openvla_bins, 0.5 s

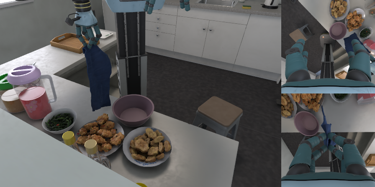R -213 -211 791, 2 79 62, -87 -29 40, 0, tips 18 -9 131, 19 6 131, -19 7 129, -19 -8 129. L 88 -289 624, 1 80 60, -96 17 -21, 112, tips 19 66 131, 19 -66 131, -19 -66 131, -19 66 131. Camera 678, -1 -80 -60

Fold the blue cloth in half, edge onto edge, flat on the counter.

133 123 121 128 128 128 0 128 128 128 128 128 128 128 128 128 128 128 128 128 128 128 128 128 128 255 128 128 128 128 128 128 128 128 128 128 128 128
